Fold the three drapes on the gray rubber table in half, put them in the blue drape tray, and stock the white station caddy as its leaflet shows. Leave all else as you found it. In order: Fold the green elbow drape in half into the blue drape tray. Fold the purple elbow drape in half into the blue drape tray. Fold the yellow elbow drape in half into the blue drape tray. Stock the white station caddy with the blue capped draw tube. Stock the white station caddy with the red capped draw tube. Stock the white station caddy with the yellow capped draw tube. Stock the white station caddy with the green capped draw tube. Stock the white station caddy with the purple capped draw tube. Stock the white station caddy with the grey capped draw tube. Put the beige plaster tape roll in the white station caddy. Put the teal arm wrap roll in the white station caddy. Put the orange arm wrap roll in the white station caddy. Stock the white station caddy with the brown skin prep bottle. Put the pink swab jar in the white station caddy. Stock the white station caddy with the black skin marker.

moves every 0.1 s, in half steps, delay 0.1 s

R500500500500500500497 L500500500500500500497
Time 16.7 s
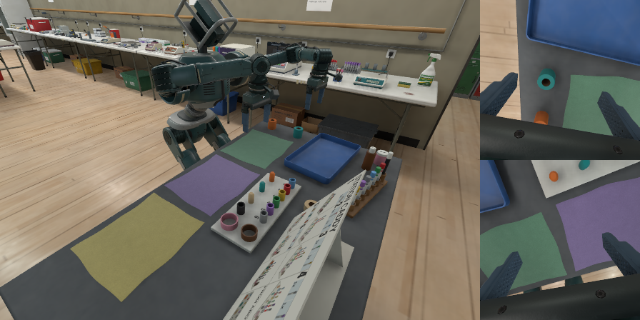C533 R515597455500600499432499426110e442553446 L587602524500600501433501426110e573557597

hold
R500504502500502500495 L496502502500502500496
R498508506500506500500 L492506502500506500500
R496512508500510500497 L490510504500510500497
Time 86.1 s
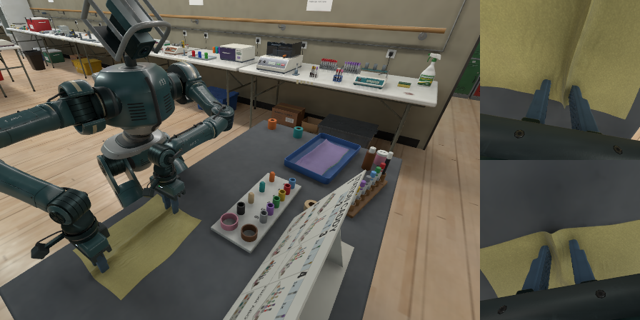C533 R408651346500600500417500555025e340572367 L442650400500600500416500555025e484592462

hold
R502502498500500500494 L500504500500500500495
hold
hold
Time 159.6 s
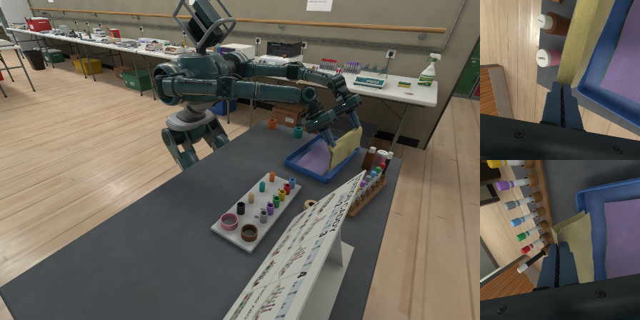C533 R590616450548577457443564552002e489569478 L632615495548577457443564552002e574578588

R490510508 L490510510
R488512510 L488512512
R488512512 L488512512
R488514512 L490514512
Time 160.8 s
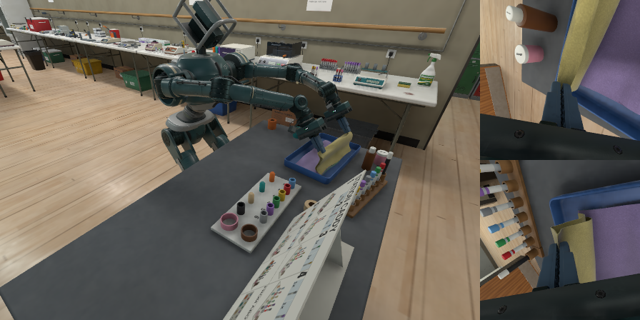C533 R584626455548577457443564551002e485569471 L626626501548576457443564551002e575581597

R490526508e500498498 L492524510
R488522510e502496498 L488522510
R486520512 L488522512
R486522512 L486522514
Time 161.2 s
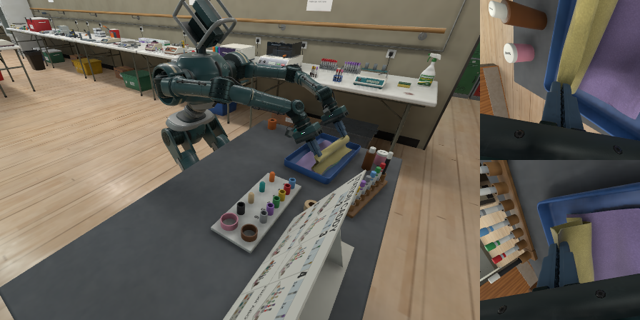C533 R582632457548577457443564551002e484569470 L623631503548576457443564551002e575583599

R486520514 L486520516
R484518514 L486520516
R484518514 L486518516
R484516514 L484516514
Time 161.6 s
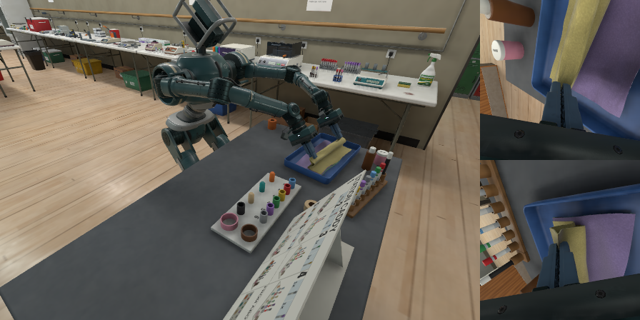C533 R578636460548577457443564551002e483569469 L620636506548576457443564551002e575585603

R484514514 L486514514
R486510512 L486512514
R486510510 L486510512
R486510512 L488508512
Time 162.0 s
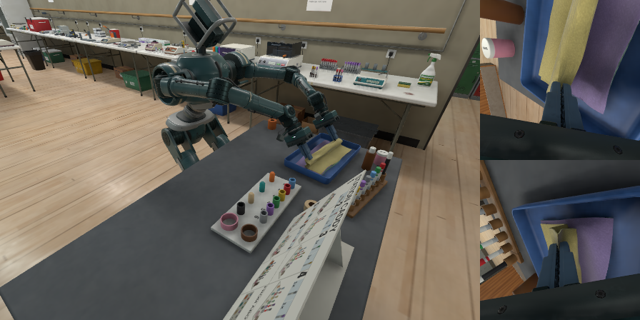C533 R575639463548576457443564551002e482569467 L617639509548576457443564551002e574586606

R486508512 L488508514
R486508512 L486510514
R486508514 L488510512
R488508512 L488508512
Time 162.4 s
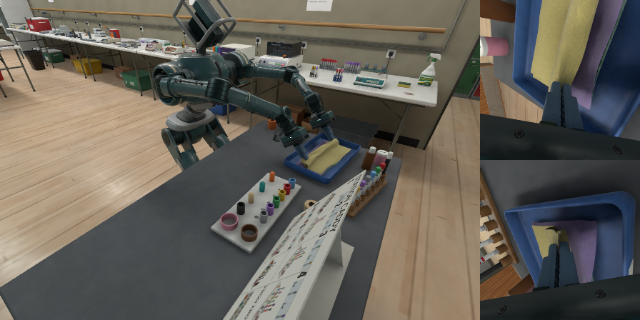C533 R572641466548577457443564551002e481568466 L614641512548576457443564551002e574586609

R488508510 L488506512
R488506510 L490506510
R488506508 L490506510
R490504508 L492506510
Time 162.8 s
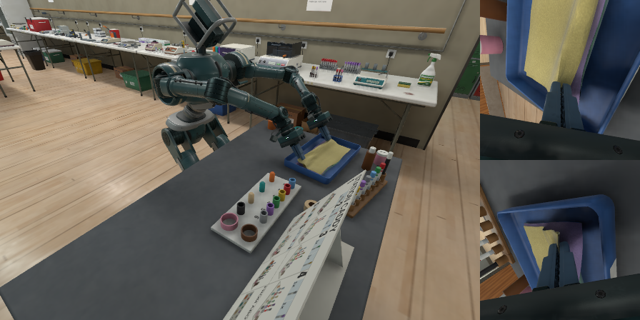C533 R569643469548576457443564551002e481568466 L611643515548576457443565551002e573587612

R494504506 L494504508
R496502504 L496502504
R496502504 L498502502
hold
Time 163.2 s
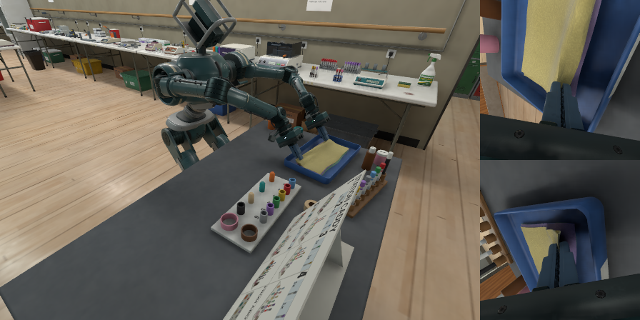C533 R568644470548577457443564551002e481568466 L609644516548576457443564551002e573587613

L500500502
hold
hold
R500500500500502502513 L500500500502500500513
hold
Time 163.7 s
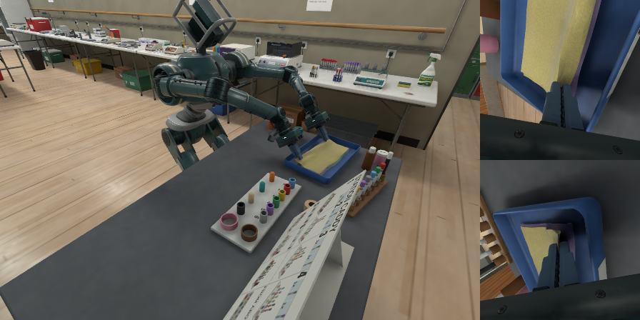C533 R567644470548577457443564551002e481568466 L609644516548576457443564551002e573587614

R500500500500500500500 L500498498500500500500
hold
hold
hold
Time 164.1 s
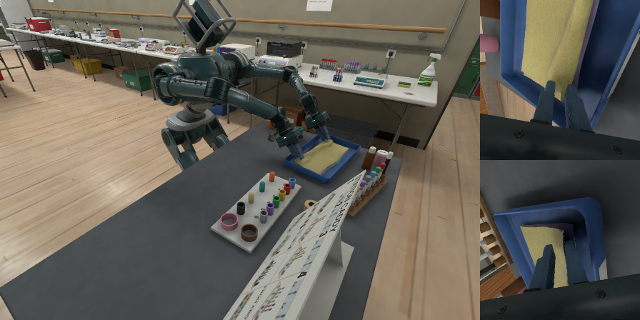C533 R567644470547577457443564552015e481568466 L609643516548577458443564552015e573587613

hold
R500498500 L500498500
R500496500
R498496502 L498496502
R496496504 L496494504
R494492504 L496492504
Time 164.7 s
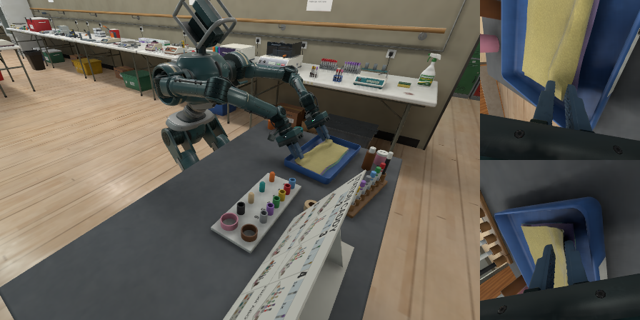C533 R567643470547577457443564552015e481567466 L609643517548577458443564552015e573587614

R494488506 L494490506
R492488508 L492488508
R492486510 L490486508
R492484508 L490484508
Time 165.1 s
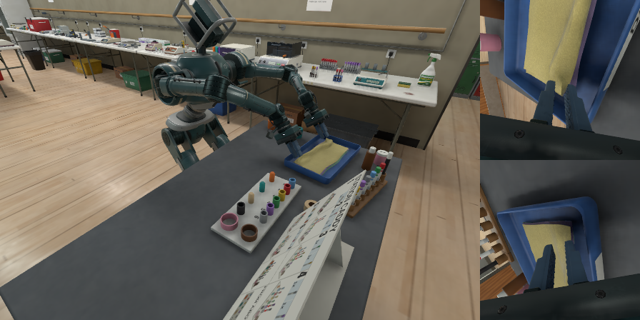C533 R565641472548577457443564552015e480566465 L608640518548577458443564552015e573586615

R492484508500500500503 L492484508500500500503
R494480506 L494480506
R494476506500500500503 L494476504500500500503
R494470504 L492470506
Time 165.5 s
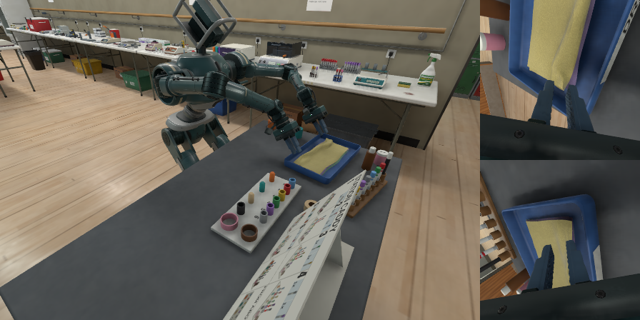C533 R564636474548577457443564552021e479563465 L606636520548577458443564552021e572585618

R492466506500500500503 L494464506500500500503
R494460506 L494460506
R494460506500500500503 L492462504500500500503
R494464504 L494464504
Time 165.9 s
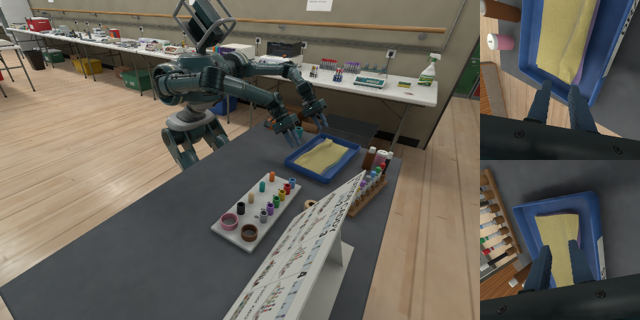C533 R563630475548577457443564552024e477558464 L604629521548577458443564552024e572582619

R496470504500500500503e494476504 L496468504500500500503
R498478504 L498478502
R498486502 L500486502e500488504
hold
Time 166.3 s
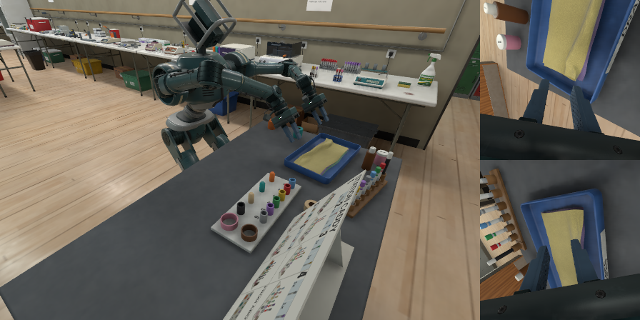C533 R561622476548577457443564552030e475553464 L603622522548577457443564552030e572580620

R500498500 L500498500
hold
hold
R496500498500500502500 L498500498500498502500
R492500498500498502504 L498500494498498502500
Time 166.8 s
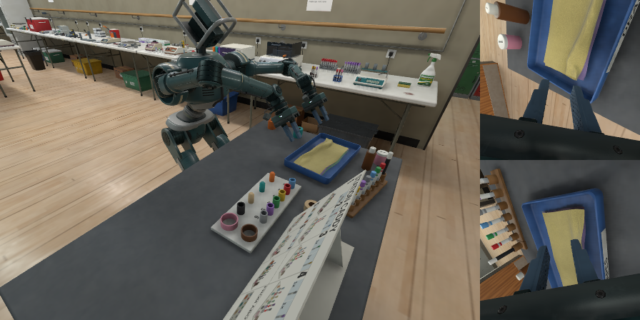C533 R561622476548577457443564552030e475553464 L603622522548577458443564552030e572579621

R488498496502498502500 L498498488498496502500
R482496491502498504500 L496498484496492504500
R474496489502498506500 L497498480496490506500
R468494487502496506503 L495500476496488508500
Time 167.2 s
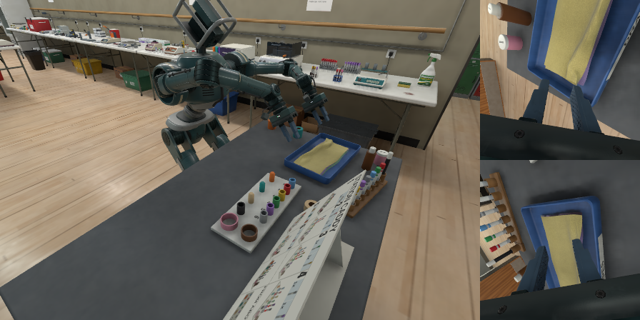C533 R558621474546578458441562551034e473552462 L603621519548577458439564547030e572579618

R462494485504496506500 L495500470494486510500
R458494483504494508500 L493498468492484510500
R457492481504494508500 L493498464492482510500
R453492481506494510504 L493498460492480510500
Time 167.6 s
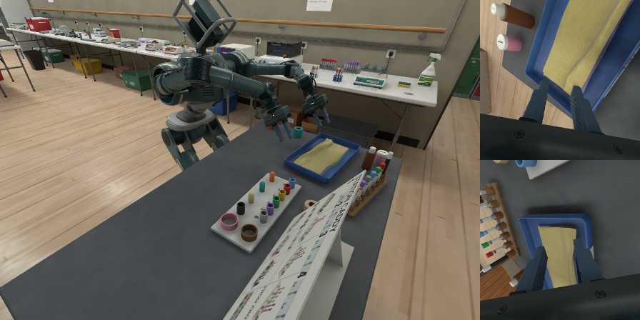C533 R549620471544582462436558550037e466550457 L601621512547578460430561537030e574580611

R449492478506494510500 L491498456490478512500
R447492478504494510500 L491498454490478514500
R443490476504492512500 L491498454490478514500
R441488474506492512504 L489496452488476514500
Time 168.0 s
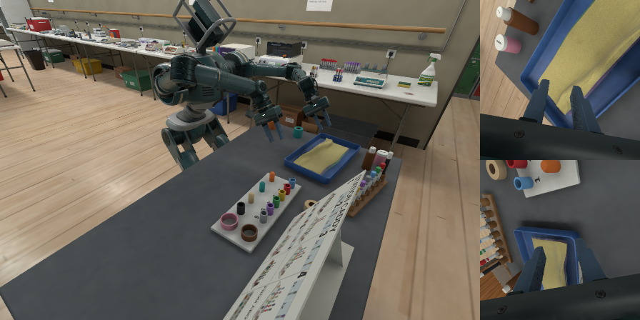C533 R538618466539586467429551549041e456548451 L600621502546580462419556520030e575581600

R441490476506494512500e443490480 L489496450488476514500
R441490476506494512500e442490482 L492498448490476514500e496496444
R439490474506492512500e441496482 L492498446490474516500
R439490474506492512504 L490496446488474516500
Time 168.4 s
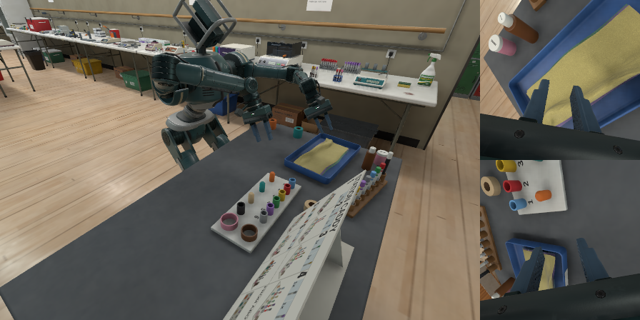C533 R524615461533591474422542547045e442546446 L598620491544582463412547499030e574581588

R439490474506492512500 L488496446488474514500
R441490476506494512500 L490496448488474514497
R443490476506494512500 L490496446488474516497
R445490476504494512503 L490498448488476516500
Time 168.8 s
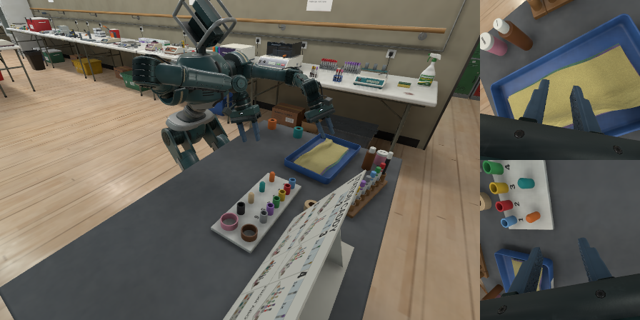C533 R512614456527594479417534544049e429547443 L595619480542583464409537479030e571582575

R447490478504494510500 L489498450488476514500
R451492481506494510500 L491496450488476514500
R455492481504494510500 L491496450490476514500
R457492481504494508504e462502503 L491498454490478512500
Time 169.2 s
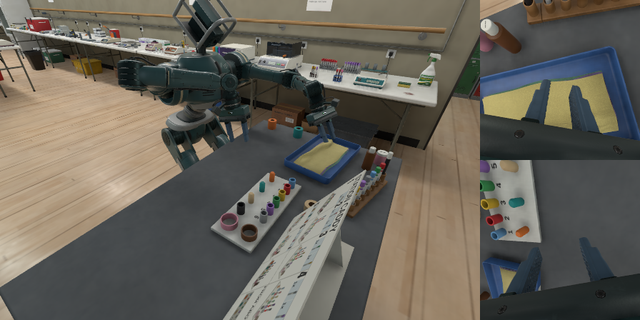C533 R499611451519597484412524541052e418549441 L593618467539585465412522457027e566582563

R460492483504496508500 L491496456490480510500
R466494487502496506500 L491496460490480510500
R474496489502496506500 L493496462492482510500
R478496491502498506504 L495496464492484510500
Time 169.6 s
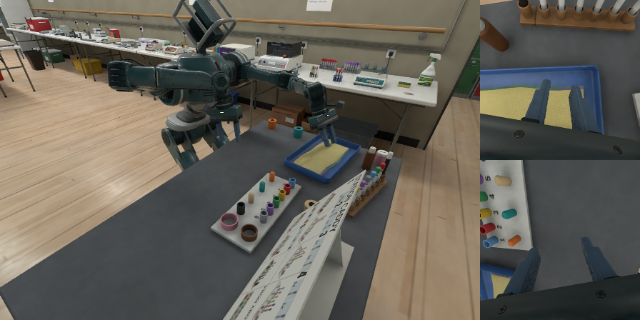C533 R491610448515598487409519538056e410550442 L591618458537586465419511442027e560581552

R484496494 L495496468492486510500
R490498496 L495498474494488508500
R496500498500498500500 L495498478496490506500
L497500482496492504500
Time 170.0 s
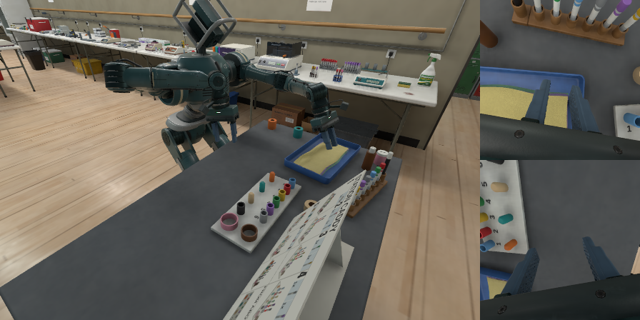C533 R488609447513598488409517537060e407551442 L589617451535587464425502434027e553580544

L498500488496494502500
L500500494498496502500
hold
hold
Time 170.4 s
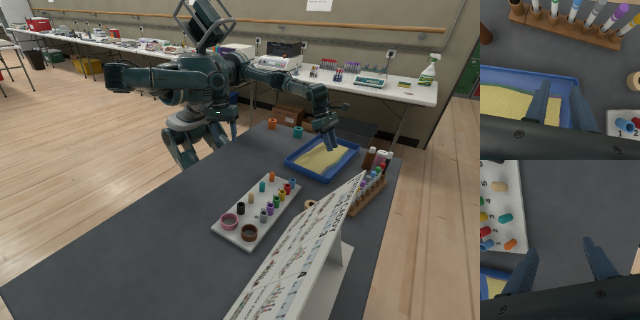C533 R488609447513598488408517536060e407551442 L589617449534587464428499431027e549579541

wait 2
L502500502 B500499500
L504500506 B501497500
L506500508 B501495500
L508500510 B501493500
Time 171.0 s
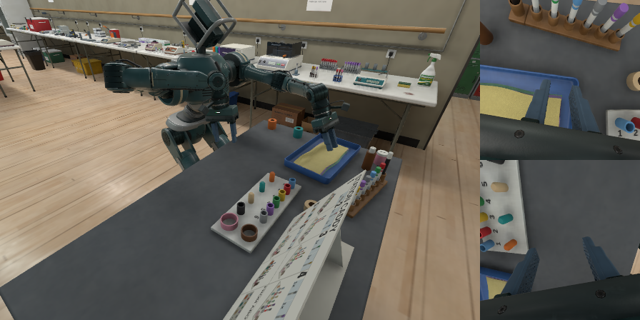C533 R487609446513598488408517537060e407551441 L589617449534587464428499431027e550579541

L510500516 B501491500
L511500518 B502489500
L511502520 B502488500
L513502522 B502487500
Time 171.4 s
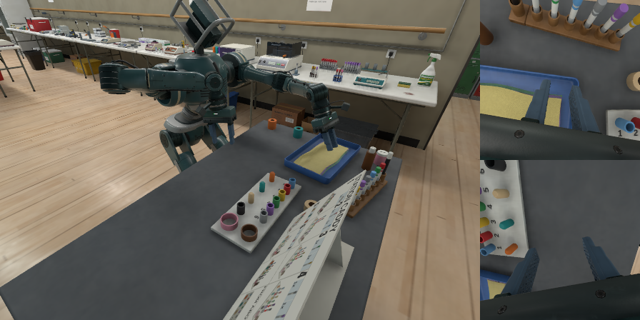C533 R485609443513598488408517537060e404551438 L589617449534587464428500431027e551580541

L515500524e523496529 B503486500
L515498524e521498525 B503485500
L517500525e519502527 B503485500
L515502526e519504527 B502485500
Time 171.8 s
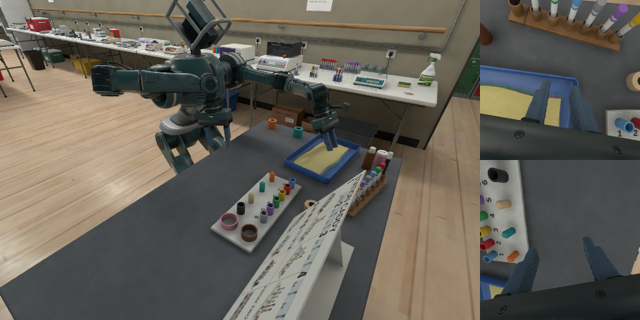C533 R482609437513598488408517537060e401551433 L589617449534587464428500431027e553580541

L517500527 B502485500
L515500524 B502485500
L513500522 B503486500
L513500522 B503487500
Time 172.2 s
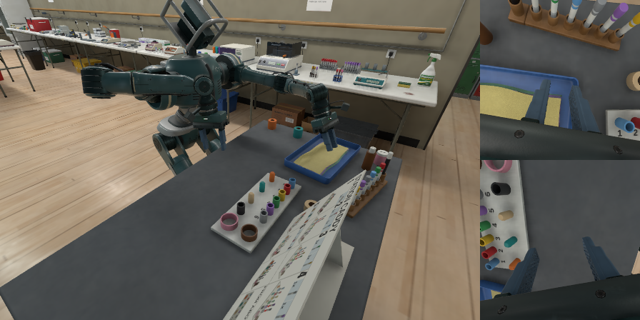C533 R479609433513598488408517537060e397551427 L589617449534587464428500431027e553581541

L513500520 B502489500
L511500518 B501490500
L510500514 B501492500
L506500510 B501494500
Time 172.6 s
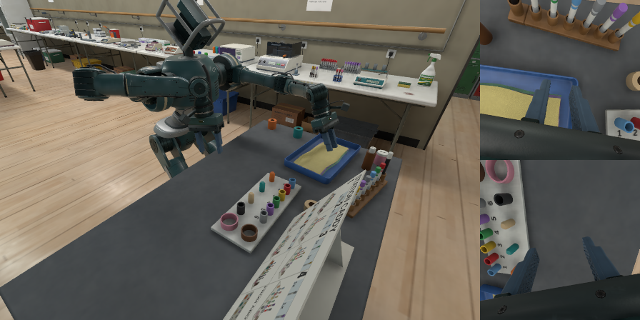C533 R475609427513598488408517537060e394551422 L589617449534587464428500431027e553582541

L504500508 B501496500
B501497500
L502500502
L502502502
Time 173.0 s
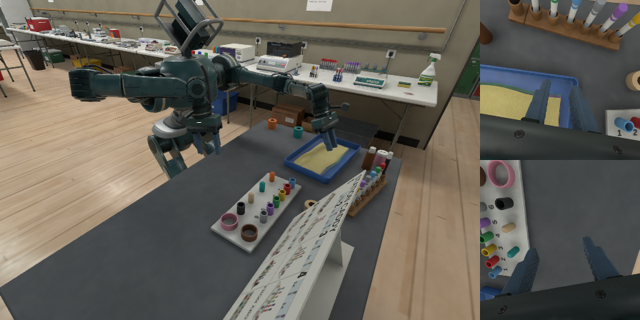C533 R474609426513598488408517537060e393551421 L589617449534587464428500431027e552582541

L504500506 B500500498
L504500506500498500500 B500500497
L504500506 B500500496
L508500510500498500500 B500500495
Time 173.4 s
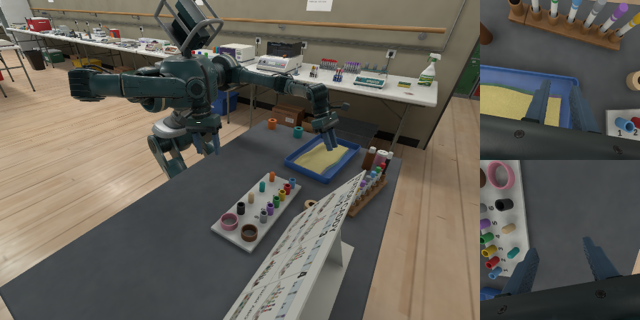C533 R474609425513598488409517537060e393551421 L589617449534587464428499431027e553582541

L510500514500498500500 B500500494
L510500516500496500500 B500500493
L510500516 B500500492
L509500518500496500500 B500500491
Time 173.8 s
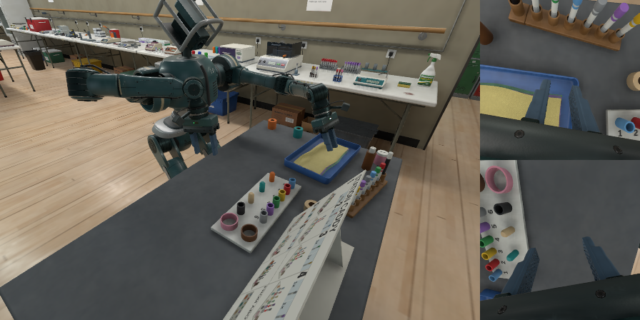C533 R471609425513598488409517539060e391551422 L589617449534587464428499431027e554583541

L511500520500496500500 B500500490
L513500522500496500500 B500500490
L515500526500496500500 B500500489
L515500526500494500500 B500500488
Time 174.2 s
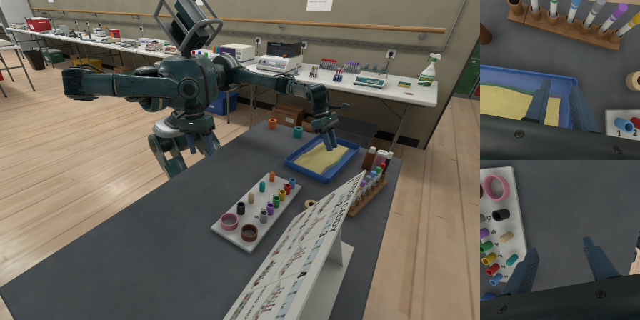C533 R468609424512598487410517541060e387551423 L589617449534587464428500431027e556583542

L517500529500494500500 B500500486
L517500531500496500500 B500500486
L519500533500494500500 B500500485
L519500533500494500500 B500500484
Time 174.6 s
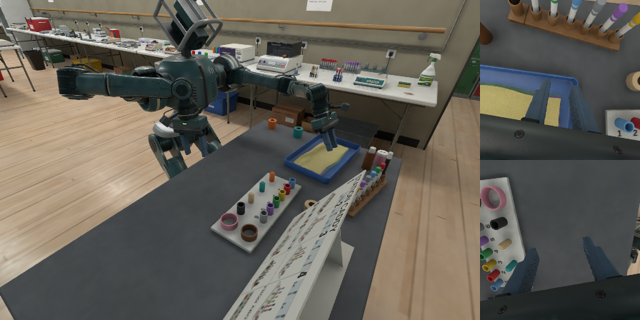C533 R463609422512598487412517545060e382551425 L589617449534587464428500431027e558584542

L521500535500494500500e513492530 B500500483
L523500537500492500500e513492532 B500500483
L523498539500492500500e511500530 B500500482
L523500541502492500500 B500500482
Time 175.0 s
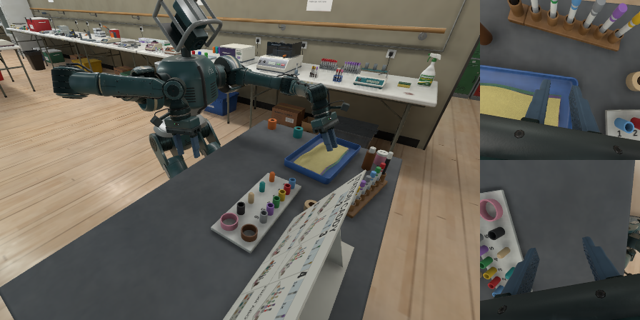C533 R457609421511598486415517549060e376551428 L589617449535586463428500431027e561583543

L525502543500492500500 B500500481
L527502543500492500500 B500500480
L527500543500492500500 B500500479
L525500545500492500500 B500500479
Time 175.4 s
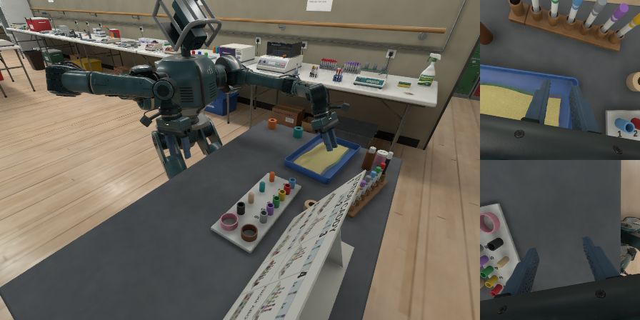C533 R450609420510598486418517554060e369551432 L589617449535587464428500430027e563584543

L527500547500492500500 B500500479
L527500547500492500500 B500500478
L527500549500492500500 B500500477
L529500549500490500500 B500500477
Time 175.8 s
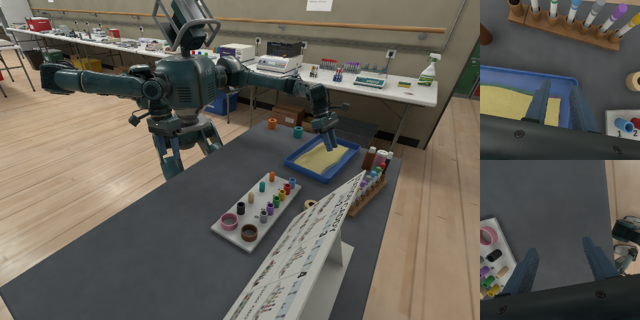C533 R441609420509598485422517560060e362551436 L589617449535586463428500431027e566585543

L531500551502490500500 B500500477
L531500551502490500500 B500500477
L529500551500490500500 B500500476
L531500551500490500500e509494546 B500500476
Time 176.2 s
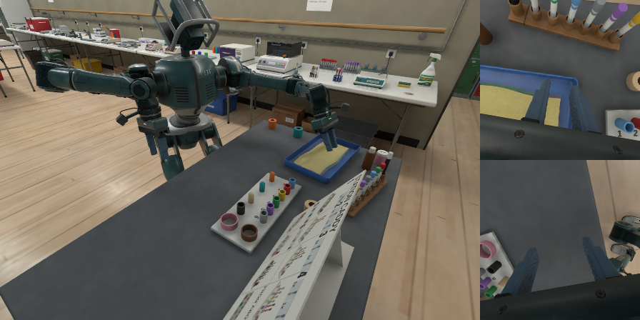C533 R432609420508598484426517565060e355551442 L589617449535587464428500431027e568585542

L531500551500492500500e509490546 B500500476
L530498553500492500500 B500500476
L530500553500490502500 B500500475
L530500553500490502500 B500500475
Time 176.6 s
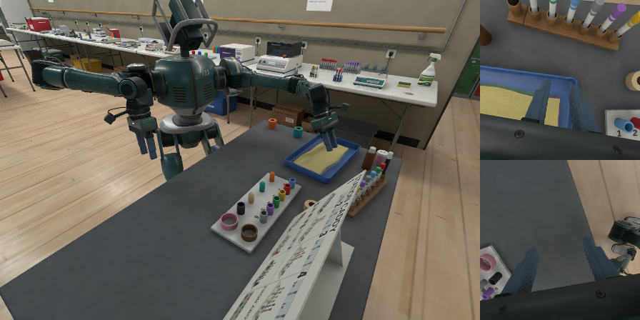C533 R423609420507598484431517571060e347551449 L589617448535586464428500431027e570584543

L530500553500490500500 B500500476
L530500553500490500500 B500500476
L530500553500490500500 B500500475
L530500553500490500500 B500500475
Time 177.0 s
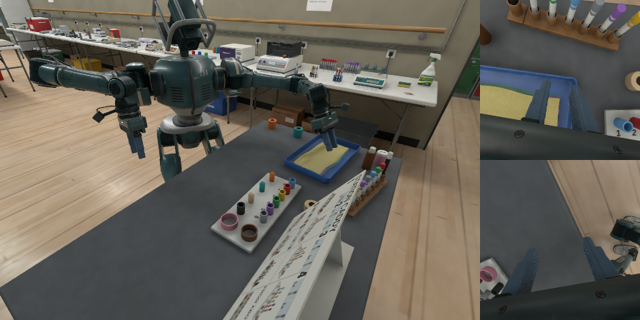C533 R415609421506598483436517575060e340551456 L589617448534587463428499431027e571583543

L530500553500490500500 B500500476
L531500551500490500500 B500500476
L531500551502490500500 B500500476
L531500551502490500500 B500500476
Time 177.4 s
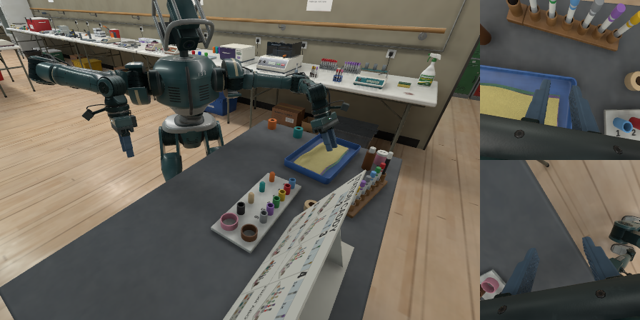C533 R404609424504598483443517580060e334551463 L589617448534586463428499431027e572581543

L529500551500492500500 B500500477
L529500549500492500500 B500500477
L529500549500490500500 B500500477
L527500547500490500500 B500500478
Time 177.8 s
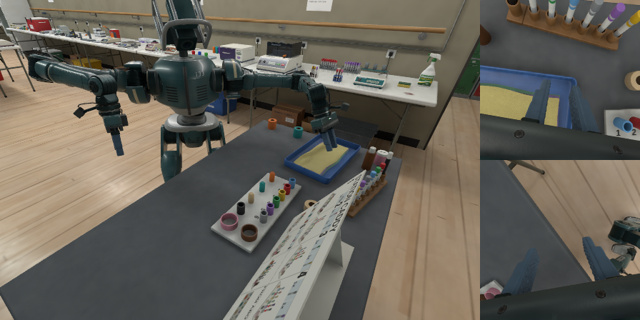C533 R396609426503598483449517584060e328551471 L589617448534587464427500431027e572579543

L527500547500492500500 B500500478
L527500545500492500500 B500500479
L527500545500492500500 B500500479
L527500543500492500500 B500500480
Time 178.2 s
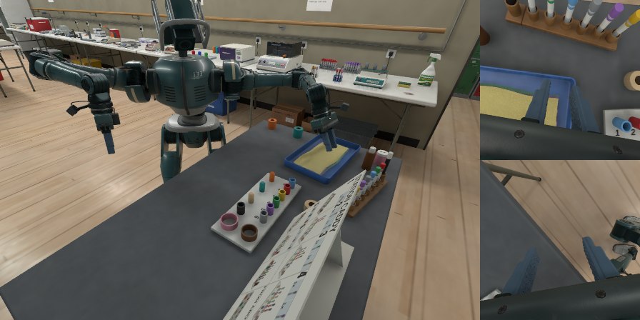C533 R388609429502598482455517588060e324551478 L588617448534587463427499431027e572576543

L525500541500492500500 B500500480
L525500541500492500500 B500500481
L523500541500492500500 B500500482
L521500539500494500500 B500500483
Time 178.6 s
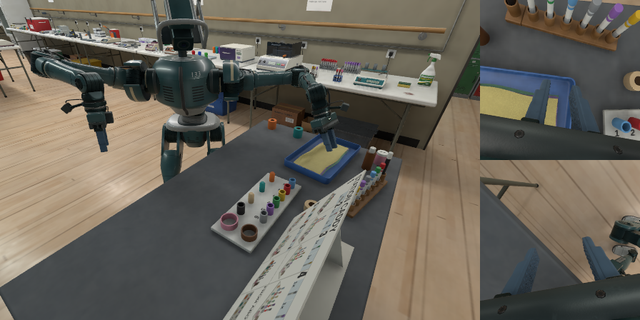C533 R381609433501598482460517590060e320551486 L589617448534587463428499431027e571573544

L521500537502494500500e495496530 B500500483
L521500535502494500500e495498528 B500500483
L521500533500494500500 B500500484
L519500531500494500500 B500500486
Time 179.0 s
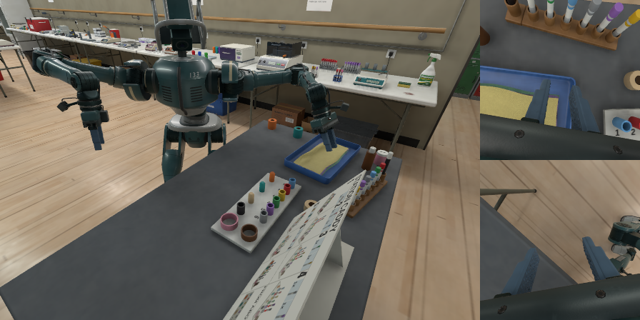C533 R375609436500598482465516592060e317551492 L588617448534587464427500431027e570571543

L517500529500494500500 B500500487
L515500526500494500500 B500500487
L515500526500494500500 B500500487
L515500524500496500500 B500500489
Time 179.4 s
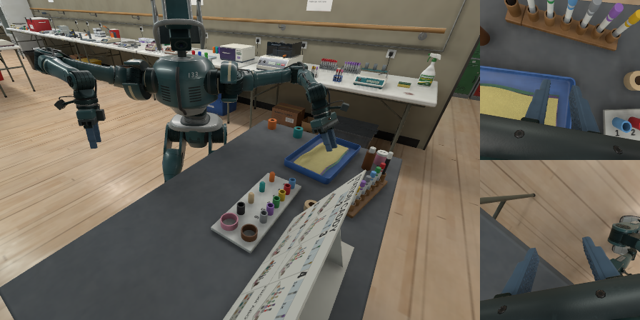C533 R371609438499598482469517594060e315551497 L588617448534587464427500431027e569569543

L513500520500496500500 B500500490
L511500518500496500500 B500500491
L509500518 B500500491
L510500516500498500500 B500500492
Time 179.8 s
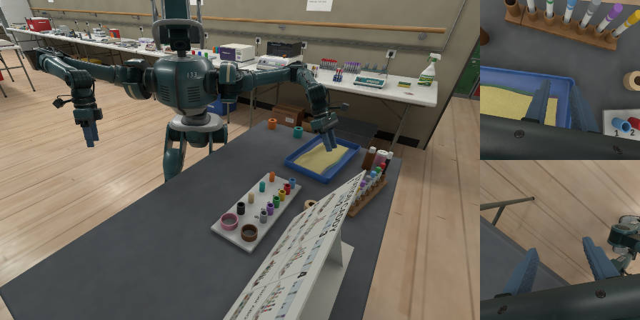C533 R368609440499598482472517594060e313551501 L588617447534587464427500431027e568568543

L510500514500496500500 B500500494
L508500512 B500500495
L506500510 B500500495
L504500506 B500500496
